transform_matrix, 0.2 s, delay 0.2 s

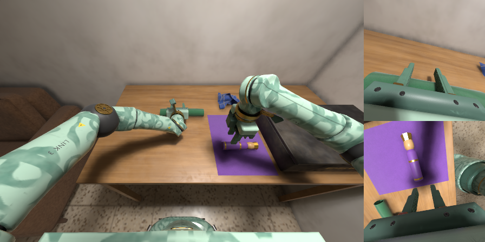R 419 -195 135, 0 -1 -100, -100 0 0, 32. L 695 22 44, 96 0 -28, 0 -100 0, 52. Base. Head 0 50. Camera 167 0 528, 64 0 -77, 0 -100 0
right matrix: -0.001 -1.000 -0.002 0.419 -1.000 0.001 -0.006 -0.195 0.006 0.002 -1.000 0.135; gripper: 0.032
left matrix: 0.285 0.000 0.959 0.695 -0.001 -1.000 0.000 0.022 0.959 -0.001 -0.285 0.044; gripper: 0.052
base: 0.000 0.000 0.000
head: -0.001 0.872

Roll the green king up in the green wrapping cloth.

right matrix: -0.001 -1.000 -0.001 0.420 -1.000 0.001 -0.006 -0.195 0.006 0.001 -1.000 0.135
left matrix: 0.295 -0.004 0.956 0.710 -0.006 -1.000 -0.002 0.022 0.956 -0.005 -0.295 0.036
head: -0.004 0.872
